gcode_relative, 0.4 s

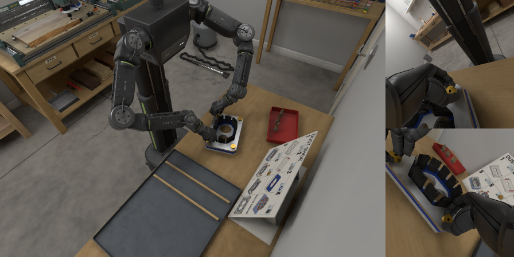R 436 -161 904, -1 0 -100, 85 53 -1, 16, tips 12 25 104, 19 52 105, 5 55 106, -8 35 48, -18 35 43. L 373 21 901, 0 0 -100, 83 56 0, 15, tips 16 -25 104, 19 -51 104, 5 -54 105, -8 -34 48, -18 -34 43. Base. Camera 830 -752 1873, -40 48 -78, 80 59 -5

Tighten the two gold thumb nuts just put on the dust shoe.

T1 G91 G1 X-0.8 Y-0.9 Z-0.4 A-0.2 B0.2 C-0.7 S0.9
T1 M100 (ring) 0.2 0.8 -0.9
T2 G91 G1 X0.6 Y-0.7 Z0.0 A0.0 B-0.2 C-6.8 S0.2
T2 M100 (thumb) -1.1 -0.7 -0.7
T2 M100 (middle) 0.0 -1.6 1.5
T2 M100 (ring) 0.0 -1.0 -0.7
